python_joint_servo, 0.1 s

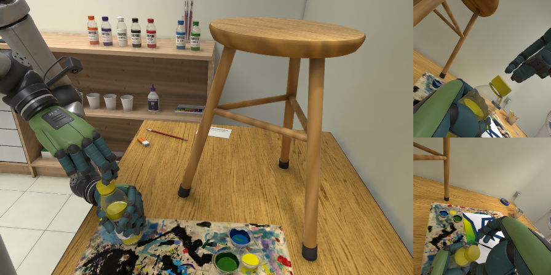R joints 87 14 -110 115 33 -92 130, 481 32 205, 22 13 -97, 94 -28 17, 45, tips 15 17 124, 24 77 125, 6 76 125, -10 40 66, -21 39 60. L joints 8 21 -48 85 61 31 36, 526 13 108, 52 -85 -3, -82 -49 -30, 4, tips 16 -31 122, 20 -56 124, 5 -44 121, -12 -51 120, -28 -65 109. Camera 810 -314 526, -29 83 -48, 93 35 4
right.servo_j([1.514, 0.237, -1.918, 2.012, 0.576, -1.603, 2.265])
right.gripper.move(0.045)
right.move_thumb(0.015, 0.017, 0.124)
right.move_index(0.024, 0.077, 0.125)
right.move_middle(0.006, 0.076, 0.125)
right.move_ring(-0.010, 0.040, 0.066)
right.move_little(-0.021, 0.039, 0.060)
left.servo_j([0.135, 0.371, -0.839, 1.475, 1.060, 0.550, 0.631])
left.gripper.move(0.004)
left.move_thumb(0.016, -0.031, 0.122)
left.move_index(0.020, -0.056, 0.124)
left.move_middle(0.005, -0.044, 0.121)
left.move_ring(-0.012, -0.051, 0.120)
left.move_little(-0.028, -0.065, 0.109)

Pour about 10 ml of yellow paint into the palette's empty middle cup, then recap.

right.servo_j([1.481, 0.223, -1.947, 1.970, 0.536, -1.575, 2.276])
right.gripper.move(0.029)
right.move_thumb(0.016, 0.026, 0.123)
right.move_index(0.023, 0.073, 0.125)
right.move_middle(0.006, 0.072, 0.124)
right.move_ring(-0.010, 0.040, 0.065)
right.move_little(-0.021, 0.039, 0.059)
left.servo_j([0.133, 0.371, -0.837, 1.478, 1.062, 0.545, 0.626])
left.gripper.move(0.000)
left.move_thumb(0.019, -0.060, 0.111)
left.move_index(0.020, -0.040, 0.118)
left.move_middle(0.005, -0.043, 0.121)
left.move_ring(-0.012, -0.050, 0.120)
left.move_little(-0.028, -0.063, 0.109)
